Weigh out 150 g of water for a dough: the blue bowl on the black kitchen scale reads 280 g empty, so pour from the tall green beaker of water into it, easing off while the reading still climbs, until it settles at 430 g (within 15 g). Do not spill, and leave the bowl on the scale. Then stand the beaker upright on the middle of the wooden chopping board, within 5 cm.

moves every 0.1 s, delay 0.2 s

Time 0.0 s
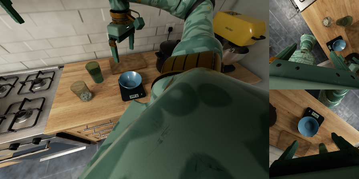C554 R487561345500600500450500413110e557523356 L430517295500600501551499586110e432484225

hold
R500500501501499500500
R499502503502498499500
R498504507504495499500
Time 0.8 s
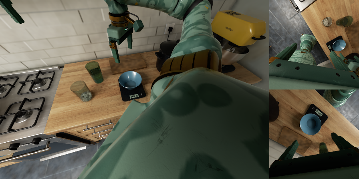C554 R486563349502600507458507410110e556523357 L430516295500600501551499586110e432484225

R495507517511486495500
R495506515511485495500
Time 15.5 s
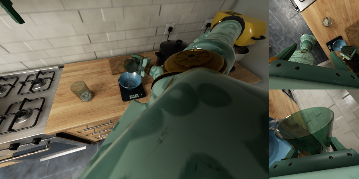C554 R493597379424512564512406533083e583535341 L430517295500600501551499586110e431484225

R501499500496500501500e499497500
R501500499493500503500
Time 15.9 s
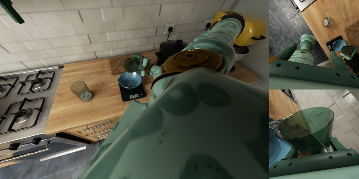C554 R493597380424514563514408537083e582534342 L430517295500600501551499586110e432484225

R501500500492500503500
R501500499493500503500
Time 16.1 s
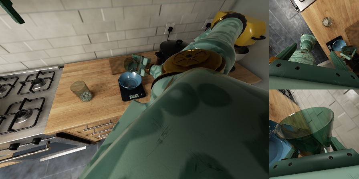C554 R493598379424517562516411543083e582533341 L430517295500600501551499586110e432484225

R500499499496500502500
R500498499498500501500
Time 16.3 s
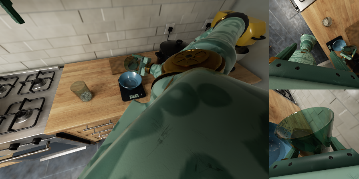C554 R493598380423519561518414549083e583532341 L430517295500600501551499586110e432484225

hold
R500499499
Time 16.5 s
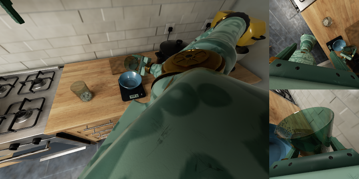C554 R493598379423520561519416551083e583532340 L430517295500600501551499586110e432484225

R500499499
hold
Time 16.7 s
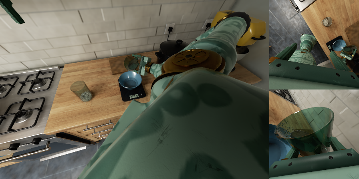C554 R493598379423520561519416552083e583532340 L430517295500600501551499586110e432484225

hold
hold
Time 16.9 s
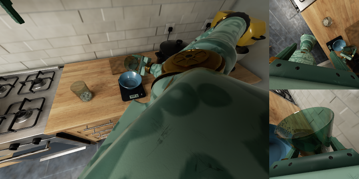C554 R493598379423520561519416552083e583532340 L430517295500600501551499586110e432484225

hold
hold
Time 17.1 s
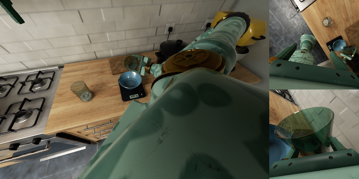C554 R493598379423520561519416552083e583532340 L430517295500600501551499586110e432484225

hold
hold
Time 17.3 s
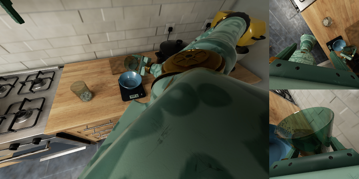C554 R493598379423520561519416552083e583532340 L430517295500600501551499586110e432484225

hold
hold
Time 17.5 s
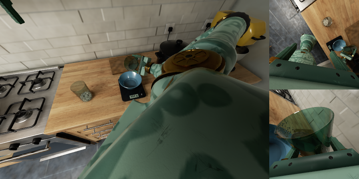C554 R493598379423520561519416552083e583532340 L430517295500600501551499586110e432484225

R500498499499500501500
R500498499497500501500
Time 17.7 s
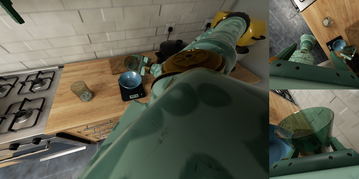C554 R493598379423520561519416552083e583532340 L430517295500600501551499586110e432484225

R500498499494500502500
R500497499491500504500
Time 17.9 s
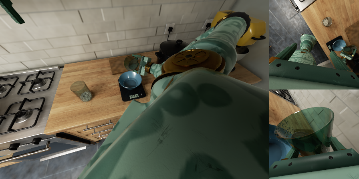C554 R493598379423520560520417553083e584532340 L430517295500600501551499586110e432484225

R500495499488500505500
R500493499486500506500
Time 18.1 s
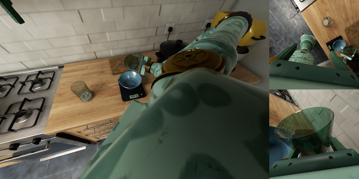C554 R493598379422522559521421558083e584532340 L430517295500600501551499586110e432484225

R499492502485501507500
R497492505485502508500
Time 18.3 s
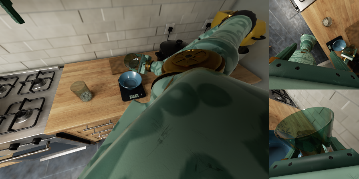C554 R493597379421525557524428565083e585531338 L430517295500600501551499586110e432484225

R496492510486504508500
R496492514487506509500
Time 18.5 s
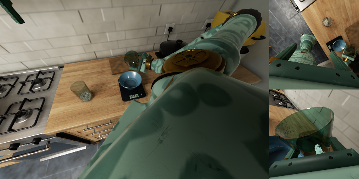C554 R492595380421527554529438573083e586529337 L430517295500600501551499586110e431484225

R495493517488507509500
R493494519488507509500
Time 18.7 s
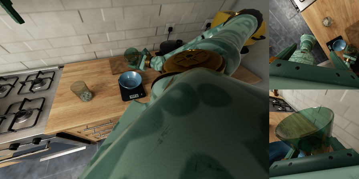C554 R491594383421528554535449578083e587529336 L430517295500600501551499586110e432484225

R493496522489508508500
R492497523489510508500
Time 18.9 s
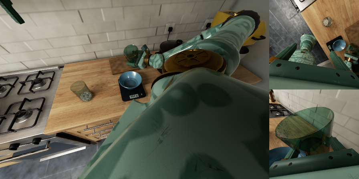C554 R490593387422528555542459581083e586530337 L430517295500600501551499586110e432484225

R492499525489511507500
R492500527490511506500
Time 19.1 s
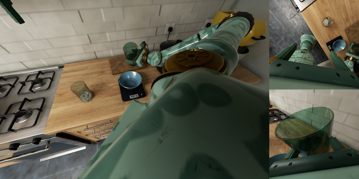C554 R488592392424528558550469581083e585532339 L430517295500600501551499586110e432484225

R492502528490512506500
R492503529490513506500
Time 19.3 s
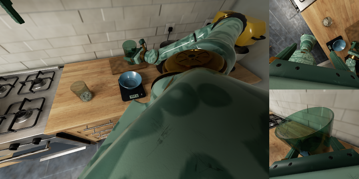C554 R486593398427530561558479579083e582533341 L430517295500600501551499586110e432484225

R492505531490513505500
R491507533492514504500
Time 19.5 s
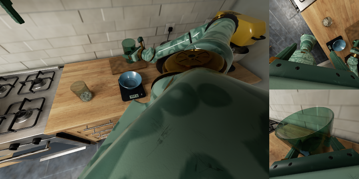C554 R484593404431531565566488575083e579534344 L430517295500600501551499586110e432484225

R490514535495515502500
R491522536497515501500
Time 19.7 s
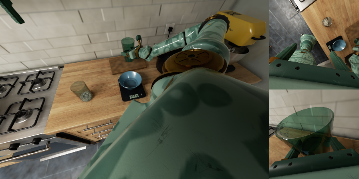C554 R482595411436534569573496568083e575536348 L430517295500600501551499586110e432484225

R493527530499513500500
R495528520501510499500
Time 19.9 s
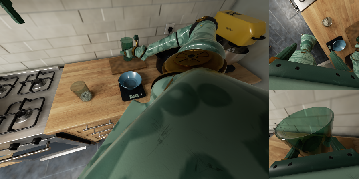C554 R479599419444535575580500560083e568538352 L430517295500600501551499586110e432484225

R498524510501506499500
R500519503
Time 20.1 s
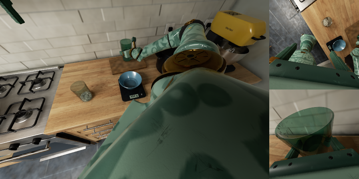C554 R478605426451536579585501552083e561542355 L430517295500600501551499586110e432484225

R501514500
R501509499
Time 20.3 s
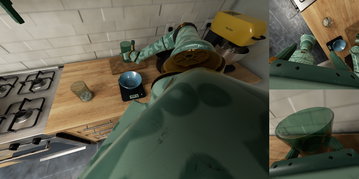C554 R477610428454535581587500549083e555545357 L430517295500600501551499586110e432484225

R501506498
R501503499
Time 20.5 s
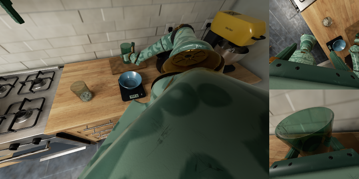C554 R477614428454535581587500550083e553547358 L430517295500600501551499586110e432484225

R501501499
hold
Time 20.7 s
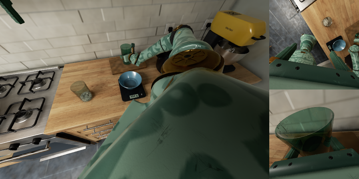C554 R477615427454536581587500549083e552547358 L430517295500600501551499586110e432484225

hold
R500498499
